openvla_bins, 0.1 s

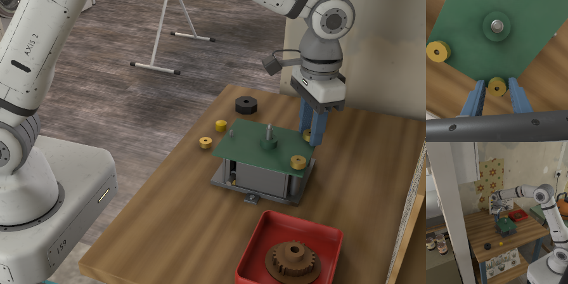R 179 -17 858, 0 83 56, -29 -54 79, 34. Base. Camera 1412, 0 -83 -56

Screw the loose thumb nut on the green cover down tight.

128 128 128 128 128 128 0 128 128 128
